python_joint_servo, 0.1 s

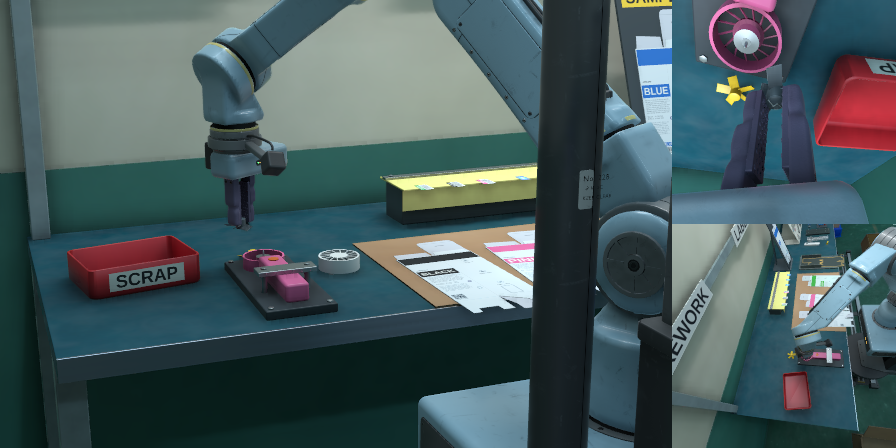R joints -30 37 7 87 -23 65 -8, 523 322 84, 1 0 -100, -49 87 -1, 11. Torso joints 415. Camera -804 646 434, 91 -32 -26, -33 -94 -1
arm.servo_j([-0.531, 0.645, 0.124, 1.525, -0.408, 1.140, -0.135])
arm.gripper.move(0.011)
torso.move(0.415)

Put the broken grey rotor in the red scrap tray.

arm.servo_j([-0.591, 0.734, 0.119, 1.367, -0.436, 1.223, -0.117])
arm.gripper.move(0.000)
